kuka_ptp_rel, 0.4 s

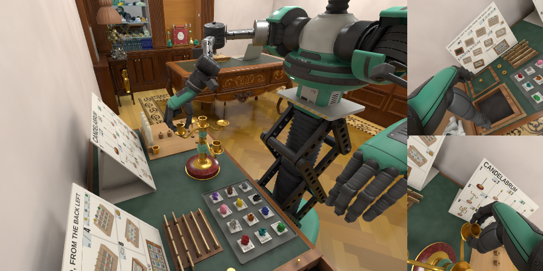R joints 90 30 -98 95 51 -73 81, 554 -57 223, -1 -1 -100, 99 -13 -1, 27, tips 15 26 124, 24 68 125, 6 67 125, -10 43 56, -22 42 51. L joints 121 107 -109 123 76 -66 18, 394 429 315, 0 1 -100, -100 0 0, 96, tips 15 12 123, 21 -106 124, 4 -106 125, -13 -107 122, -28 -104 102. Torso joints 341. Base. Camera 734 544 579, -34 -77 -53, -91 41 0

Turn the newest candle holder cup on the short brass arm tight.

R: PTP_REL {A1 0.62, A2 6.31, A3 -1.09, A4 -3.76, A5 24.36, A6 23.08, A7 -54.65}
R: GRIP(26.6)
L: PTP_REL {A1 0.00, A2 0.08, A3 0.03, A4 0.03, A5 0.02, A6 -0.01, A7 -0.06}
